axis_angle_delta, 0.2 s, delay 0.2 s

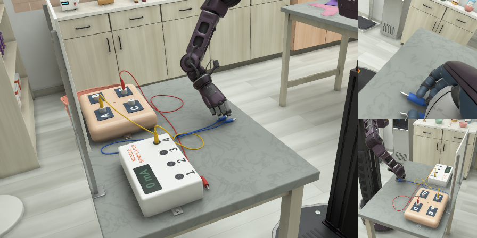R 320 -284 22, -35 9 -93, 14 99 4, 10, tips 14 23 90, 15 55 92, 5 37 63, -8 34 56, -17 33 50. Base. Camera 879 560 582, -36 -79 -49, -89 46 -9

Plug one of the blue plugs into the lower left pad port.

position: -0.7 -1.0 -1.1; rotation: -0.07 -0.41 0.91 13.3; gripper: 1.1; thumb: 0.0 0.0 0.0; index: 0.0 0.0 0.0; middle: 0.0 0.0 0.0; ring: 0.0 0.0 -0.1; little: 0.0 0.0 0.0
base: 0.0 0.0 0.0
